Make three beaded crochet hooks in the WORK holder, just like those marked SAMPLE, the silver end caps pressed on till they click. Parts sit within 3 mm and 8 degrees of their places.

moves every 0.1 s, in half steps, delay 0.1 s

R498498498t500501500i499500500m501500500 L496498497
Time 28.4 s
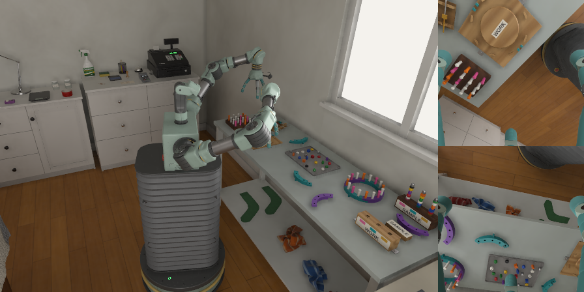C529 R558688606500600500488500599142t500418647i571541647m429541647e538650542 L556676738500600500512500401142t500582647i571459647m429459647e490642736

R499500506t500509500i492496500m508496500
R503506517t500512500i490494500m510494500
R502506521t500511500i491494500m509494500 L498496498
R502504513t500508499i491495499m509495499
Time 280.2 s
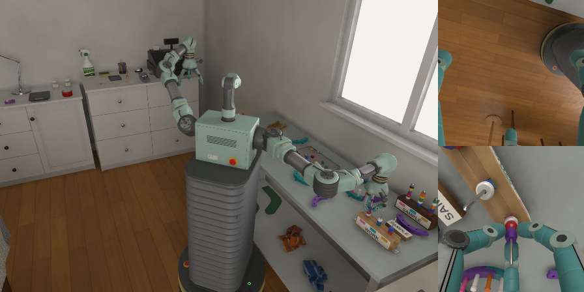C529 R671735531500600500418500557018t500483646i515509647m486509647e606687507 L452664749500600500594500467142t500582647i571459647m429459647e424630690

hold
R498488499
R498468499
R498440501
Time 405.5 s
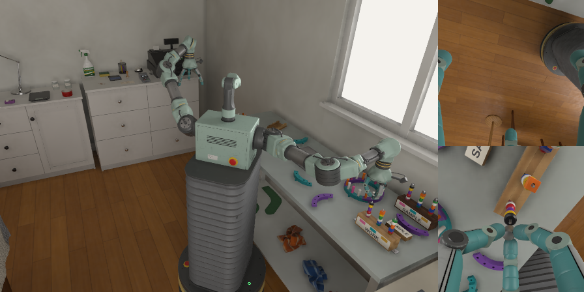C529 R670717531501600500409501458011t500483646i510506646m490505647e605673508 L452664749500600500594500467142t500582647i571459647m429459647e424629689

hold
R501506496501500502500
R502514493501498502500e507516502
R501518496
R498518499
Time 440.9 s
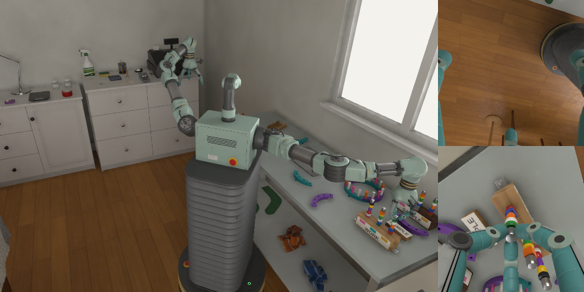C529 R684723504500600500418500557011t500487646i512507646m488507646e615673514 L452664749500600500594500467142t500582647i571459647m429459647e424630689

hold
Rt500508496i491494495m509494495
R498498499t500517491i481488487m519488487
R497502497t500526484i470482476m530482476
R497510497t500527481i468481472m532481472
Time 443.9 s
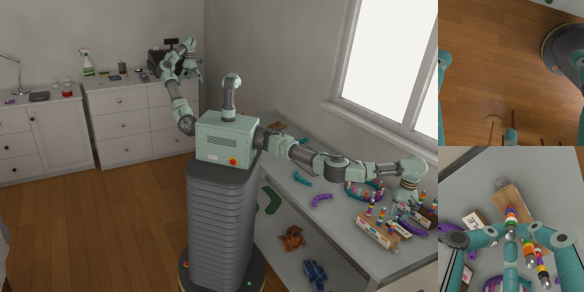C529 R684722504500600501418500557016t500484646i514507645m486508646e615673514 L453664749500600500594500467142t500582647i571459647m429459647e424629689

R491404496m490506501
R484402494i505503501
R469408486
R452416479e467450493
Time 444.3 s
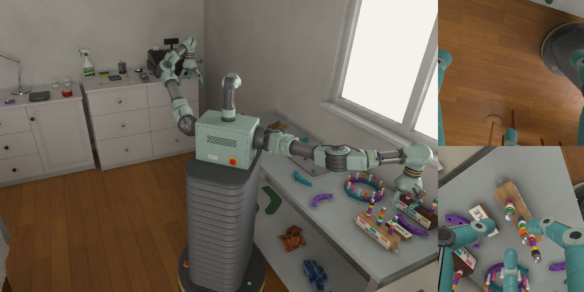C529 R683707504500600501418500557043t500470646i525514646m474514646e616662516 L452664749500600500594500467142t500582647i571459647m429459647e424629689

R438430472
R430444468i500501500
R437460470
R452474479
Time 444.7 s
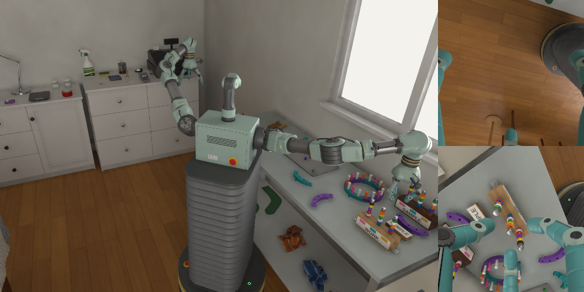C529 R674694500500600501418500557044t500470646i526515647m474515646e608654514 L452664749500600500594500467142t500582647i571459647m429459647e424629689

R472486489
hold
hold
R499498496
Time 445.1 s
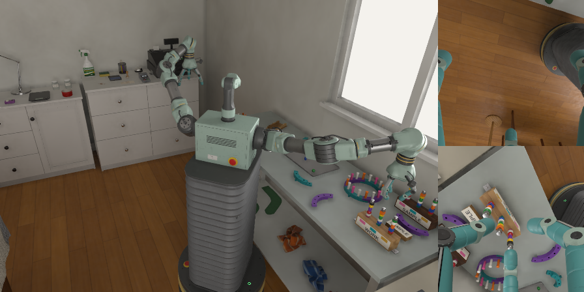C529 R668691497500600501418500557045t500470646i526515647m474515646e602652512 L452664749500600500594500467142t500582647i571459647m429459647e424629689

hold
hold
hold
hold
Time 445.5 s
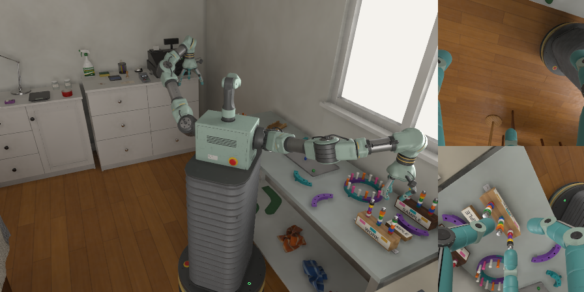C529 R668691497500600501418500557045t500470646i526515647m474515646e602652512 L452664749500600500594500467142t500582647i571459647m429459647e424629689

hold
hold
hold
hold
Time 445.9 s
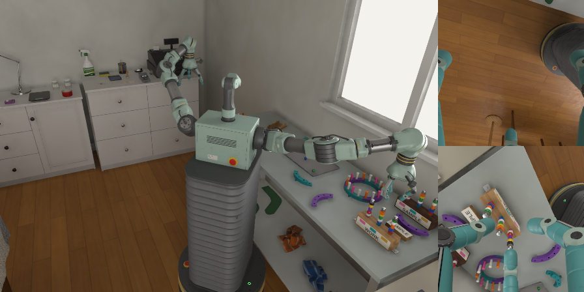C529 R668691497500600501418500557045t500470646i526515647m474515646e602652512 L452664749500600500594500467142t500582647i571459647m429459647e424629689

hold
hold
hold
hold
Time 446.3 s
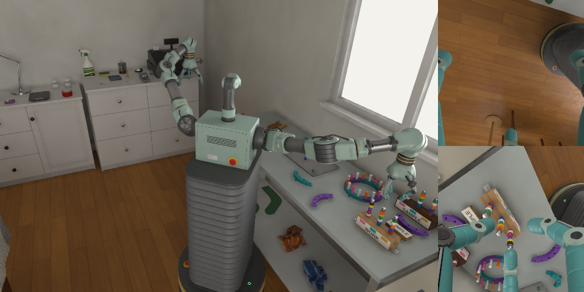C529 R668691497500600501418500557045t500470646i526515647m474515646e602652512 L452664749500600500594500467142t500582647i571459647m429459647e424629689

done
